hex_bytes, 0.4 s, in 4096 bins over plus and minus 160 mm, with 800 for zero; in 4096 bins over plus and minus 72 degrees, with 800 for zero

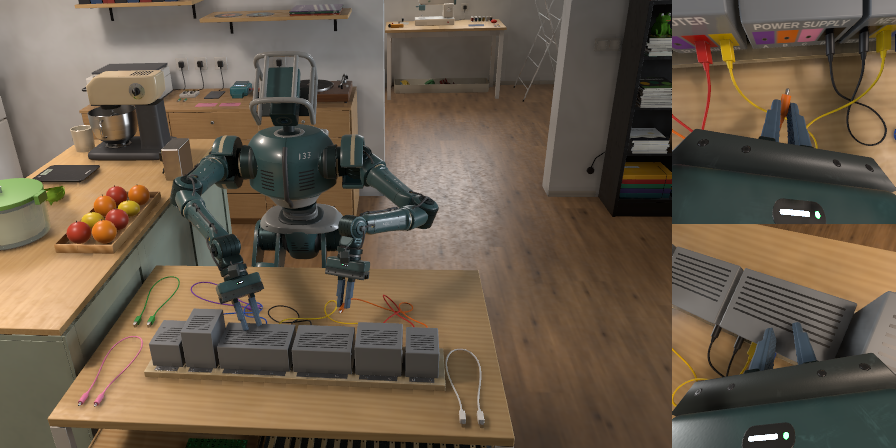R -250 914 1311, 31 78 -54, -89 3 -46, 25. L -15 931 1416, -15 91 -39, -92 2 40, 11. Base. Camera 1020, -2 44 90, 100 4 0

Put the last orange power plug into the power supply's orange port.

800800800800800800C4E9A782D9E888E84D6A4FF8800800800
